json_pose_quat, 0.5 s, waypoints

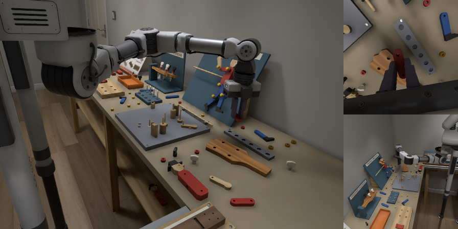R 755 -53 116, 2 0 -100, 96 -28 2, 16. Base. Camera 222 -591 440, 41 81 -43, 90 -43 5
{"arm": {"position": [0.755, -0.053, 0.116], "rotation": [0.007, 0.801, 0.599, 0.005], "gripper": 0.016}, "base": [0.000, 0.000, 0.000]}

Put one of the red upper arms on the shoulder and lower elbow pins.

{"arm": {"position": [0.629, 0.114, 0.097], "rotation": [0.002, 0.772, 0.636, 0.006], "gripper": 0.000}}
